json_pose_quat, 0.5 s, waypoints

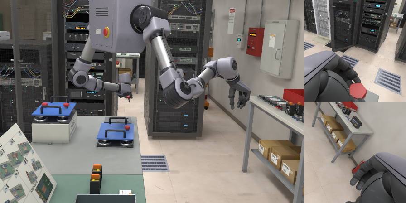R 429 -379 302, 0 0 -100, 100 0 0, 31, tips 15 24 125, 22 69 125, 5 69 125, -11 40 66, -27 37 59. L 345 464 183, 64 15 -76, 23 -97 0, 26, tips 15 -26 124, 22 -67 125, 5 -68 125, -12 -43 56, -28 -40 51. Base. Camera -773 -1390 668, 56 79 -23, 82 -57 4
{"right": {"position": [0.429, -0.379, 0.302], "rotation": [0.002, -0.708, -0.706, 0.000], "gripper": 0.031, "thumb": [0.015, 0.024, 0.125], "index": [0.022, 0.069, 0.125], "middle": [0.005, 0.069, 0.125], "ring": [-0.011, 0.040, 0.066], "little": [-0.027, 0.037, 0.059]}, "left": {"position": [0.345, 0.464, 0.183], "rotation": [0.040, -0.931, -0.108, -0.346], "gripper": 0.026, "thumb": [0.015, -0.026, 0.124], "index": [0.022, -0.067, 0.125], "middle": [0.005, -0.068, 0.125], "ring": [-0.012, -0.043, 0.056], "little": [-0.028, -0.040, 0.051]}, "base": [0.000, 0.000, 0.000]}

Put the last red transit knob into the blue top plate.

{"right": {"position": [0.429, -0.380, 0.303], "rotation": [0.001, -0.707, -0.707, 0.001], "index": [0.022, 0.070, 0.125], "middle": [0.005, 0.069, 0.126]}, "left": {"position": [0.344, 0.462, 0.182], "rotation": [0.040, -0.931, -0.109, -0.346], "gripper": 0.012, "thumb": [0.020, -0.066, 0.106], "index": [0.020, -0.045, 0.117], "middle": [0.005, -0.048, 0.116], "little": [-0.027, -0.040, 0.051]}, "base": [-0.069, -0.102, 0.090]}
